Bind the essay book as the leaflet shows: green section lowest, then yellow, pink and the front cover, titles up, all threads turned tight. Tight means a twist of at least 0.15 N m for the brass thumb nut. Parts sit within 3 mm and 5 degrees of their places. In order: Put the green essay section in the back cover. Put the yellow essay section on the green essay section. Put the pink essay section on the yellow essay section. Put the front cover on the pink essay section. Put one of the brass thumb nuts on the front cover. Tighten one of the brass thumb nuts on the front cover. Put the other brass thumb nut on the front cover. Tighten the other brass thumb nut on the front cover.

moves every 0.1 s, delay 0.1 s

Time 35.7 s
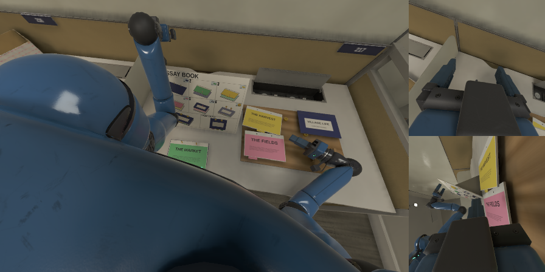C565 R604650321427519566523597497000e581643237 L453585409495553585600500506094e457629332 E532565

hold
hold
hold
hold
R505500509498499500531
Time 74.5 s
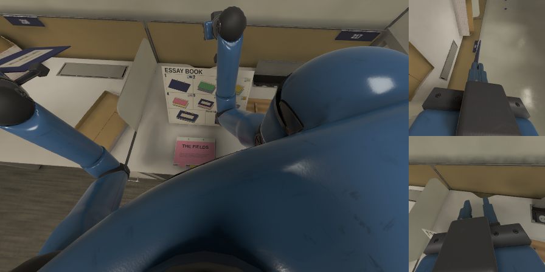C566 R504584405478553582596500526029e524629331 L357566325423521560497404529002e417629266 E468566

hold
hold
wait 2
L506507502500505500500
L513517505500510500500
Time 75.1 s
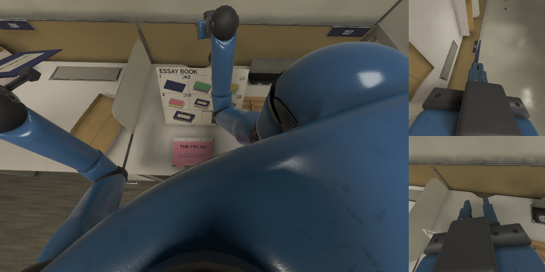C567 R497584405474553581595500530029e520629332 L354566319421521557496404529002e416628263 E466566

L520525507499513500500
L525529508499516500500
L529532507499518499500
L532533505499519499500
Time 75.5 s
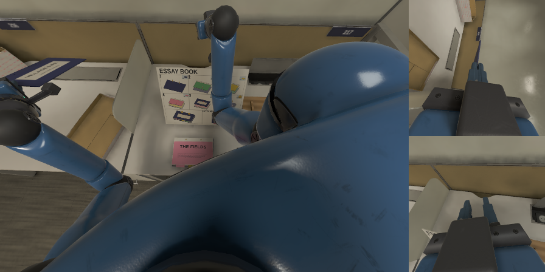C567 R497584405474553581595500530029e520629332 L362576322433522571502405531002e420636254 E466566

L534533503499519498500
L536533501498518498500
L538533498499518498500
L540533496499519498500
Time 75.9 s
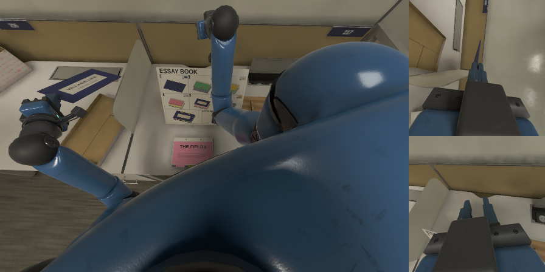C567 R497584405474553581595500530029e520628332 L377591324456525586508406532002e429644240 E466566

L541532492499518497500
L542531490500518497500
L543531488501519497500
L544530486501518497500
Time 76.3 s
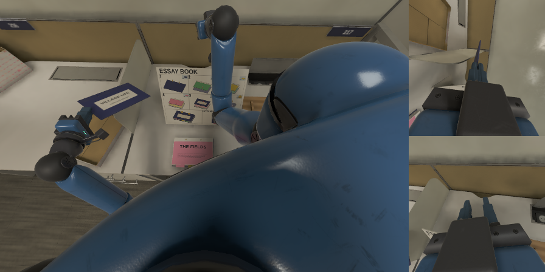C567 R497584405474553581595500530029e520628332 L395605321483527595513405530002e440648225 E466566

L545528484502518497500
L546527483503518497500
L546527483503518496500
L546528483503518496500
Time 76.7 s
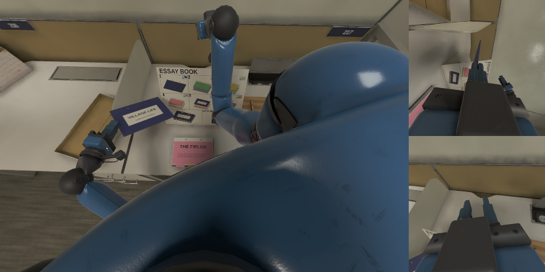C567 R497584405474553581595500530029e520629332 L415618315511524596516404522002e454649210 E466566

L545529484504518496500
L544531485504518496500
L542534486503518496500
L541536487502518497500
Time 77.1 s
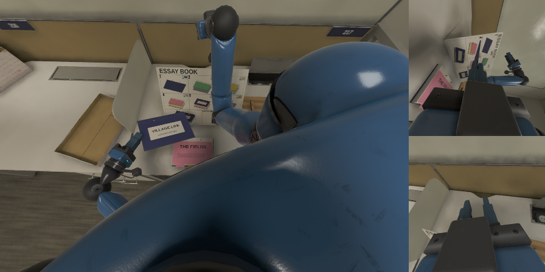C567 R497584405474553581595500530029e520629332 L435631308537517591515402513002e464646198 E466566

L540537486503518497500
L538537485503517497500
L532537485503514497500
L524536487503511498500
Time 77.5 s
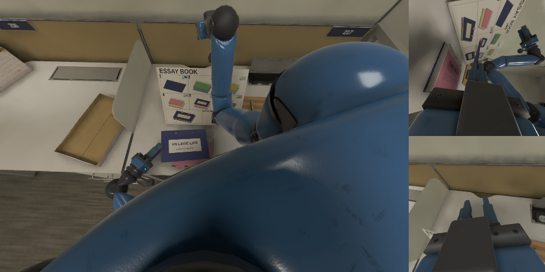C567 R497584405474553581595500530029e520629332 L453647302561511579513401504002e466645193 E466566

L514530492502506499500
L505522497
L500513500
L499505500
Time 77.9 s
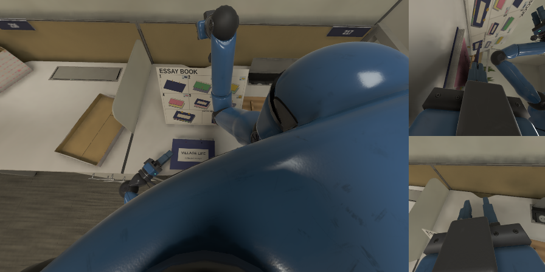C567 R497584405474553581595500530029e520628332 L460660298569507572511401499002e466644192 E466566

hold
L500500500
hold
hold
L499500507499500499500
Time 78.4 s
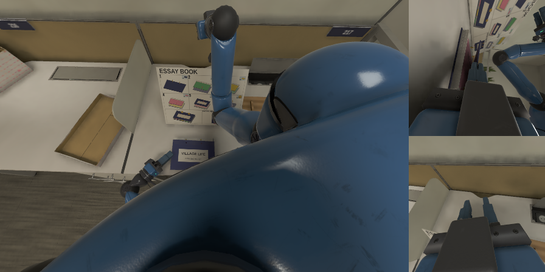C567 R497584405474553581595500530029e520629332 L459662298568508573511401500002e466645192 E466566

L498500513499500498500
L498500514
L498501511
L499500507500500499500
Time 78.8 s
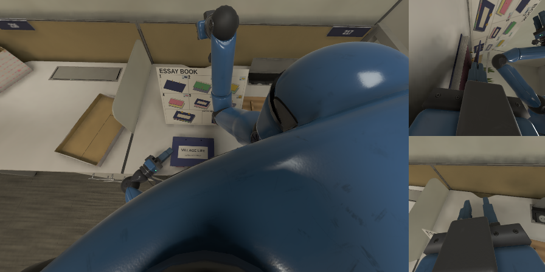C567 R497584405474553581595500530029e520629332 L459662303569507572510400501002e463646194 E466566

L500500503
L500500501
L500501500
L500503500
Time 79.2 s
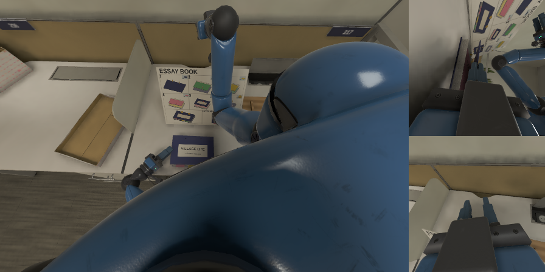C567 R497584405474553581595500530029e520629332 L458662305569507572509400501002e461646196 E466566

L500503500
hold
L500500500
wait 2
L500500500500500501519
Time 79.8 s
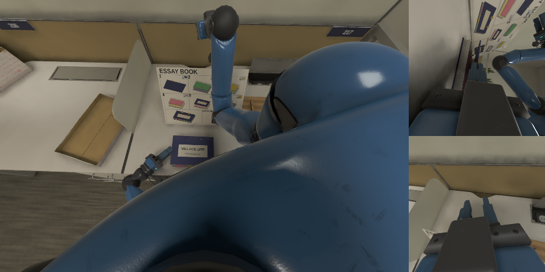C567 R497584405474553581595500530029e520629332 L458663305569507572509400501002e461646196 E466566

L500500500500500502500
L501500500500500508500
L501500500500500516500
L501500499500500519500
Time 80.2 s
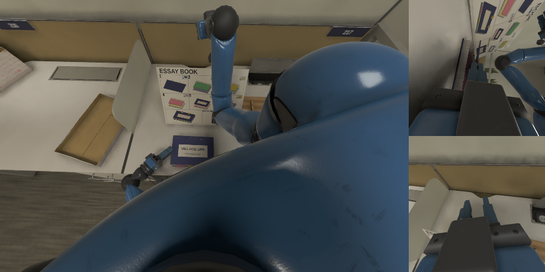C567 R497584405474553581595500530029e520629332 L459664305568513572518402501011e461646196 E466566

L501500499500500518500
L501500500500500518500
L499499500500500518500
L497499500500500517500
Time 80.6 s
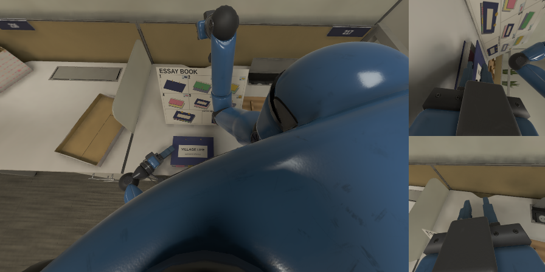C567 R497584405474553581595500530029e520629332 L459664305561532572545411501021e461646193 E466566

L495500500500499515500
L493500500500500511500
L491500499500500506500
L489500500500500503500
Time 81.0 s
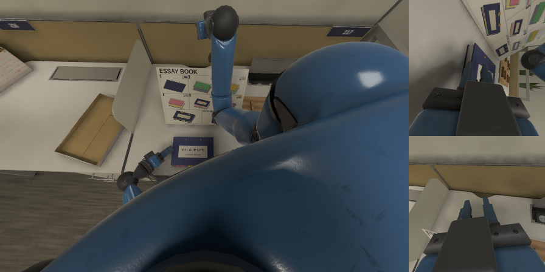C567 R497584405474553581595500530029e520629332 L456664305554543572562422501021e461645191 E466566

L489500500
hold
L498499500
hold
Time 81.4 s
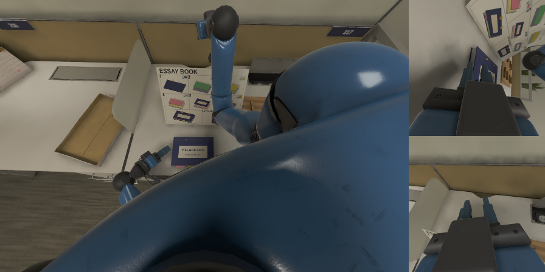C567 R497584405474553581595500530029e520629332 L453664305553544572563423501021e461646193 E466566

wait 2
R500497500e500497500 L500497500e500497500
R500491500e500492500 L500492500e500491500
R500485500e500486500 L500486500e500485500
R500481499e500481500 L500481500e500481500
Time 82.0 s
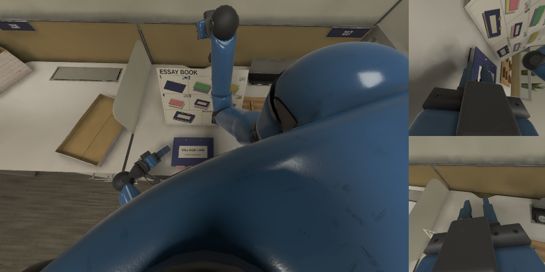C567 R497584405474553581595500530029e520628332 L453663305553544572563423501021e461646193 E466566

R500477499e499478502 L500476500e500479500
R500474500e499476504 L500473500e500479500
R500475500e499476504 L500475500e500479500
R500478500e500478501 L500479500e500479499
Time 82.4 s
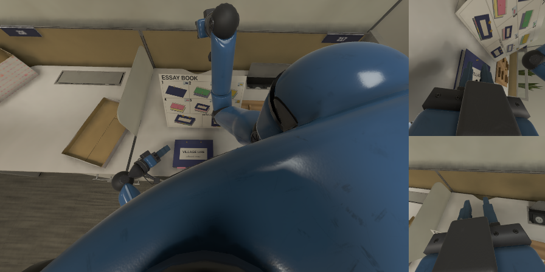C567 R497583405474553581595500530029e520627333 L453662305553544572563423501021e461646194 E466566

R500479500e500480500 L501480500e500479499
R500479500e500480500 L501479500e500479499
R500479500e500479500 L500479499e500479500
R500479500e500479500 L500479500e500479500
